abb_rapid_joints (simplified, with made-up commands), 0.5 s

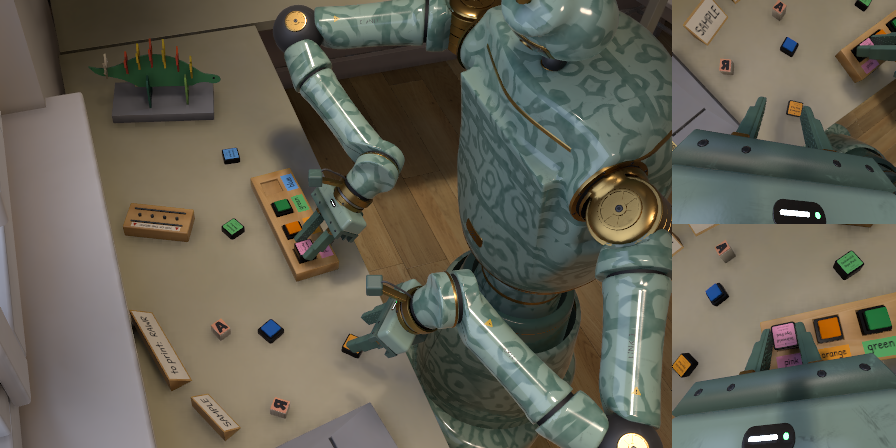R joints 97 26 -118 129 60 -101 -34, 458 -87 53, 62 3 -78, 5 -100 -1, 33. L joints 58 59 -59 137 77 -80 -131, 449 154 118, 41 -40 -82, -72 -70 -1, 49. Torso joints 230. Base. Camera 777 718 1147, -27 -58 -76, -93 35 6
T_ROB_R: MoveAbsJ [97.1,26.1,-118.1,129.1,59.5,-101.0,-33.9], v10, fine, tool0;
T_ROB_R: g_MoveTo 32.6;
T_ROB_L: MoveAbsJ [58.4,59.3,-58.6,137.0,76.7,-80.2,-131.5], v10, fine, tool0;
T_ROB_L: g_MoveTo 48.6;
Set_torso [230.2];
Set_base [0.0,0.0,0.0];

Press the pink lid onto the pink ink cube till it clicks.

T_ROB_R: MoveAbsJ [94.7,25.7,-119.2,126.3,56.0,-98.8,-35.0], v30, fine, tool0;
T_ROB_R: g_MoveTo 22.8;
T_ROB_L: MoveAbsJ [58.4,59.1,-58.6,136.5,76.9,-80.1,-131.8], v10, fine, tool0;
Set_base [0.0,0.1,0.0];
